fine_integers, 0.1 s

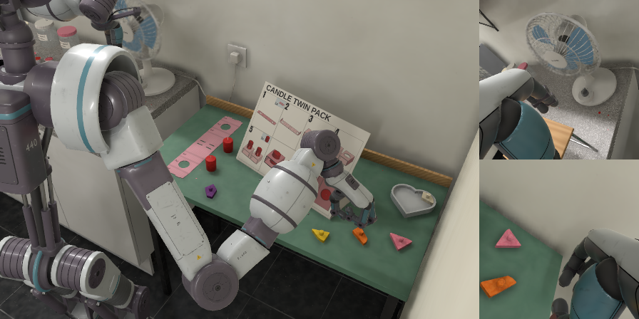R 172 -775 924, -12 2 -99, -41 -91 3, 9, tips 24 37 133, 26 79 135, 9 54 93. L 503 11 1186, 0 0 -100, -88 -48 0, 119, tips 21 14 152, 30 -130 154, 6 -130 154. Base. Camera -720 -657 1911, 73 16 -66, 21 -98 -1
17165,-77482,92439,30635,-6579,-1941,900,2368,3725,13329,2625,7891,13492,878,5438,9268,50294,1076,118573,26992,-16071,-60,11900,2140,1352,15194,2992,-12963,15359,580,-13015,15447,0,0,0

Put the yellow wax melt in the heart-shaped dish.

17729,-76520,92179,30611,-7244,-2075,919,2361,3686,13306,2602,7838,13417,878,5442,9232,50241,1051,118647,26992,-16075,-41,11900,2137,1350,15194,2995,-12957,15361,580,-13008,15449,-3,1,0
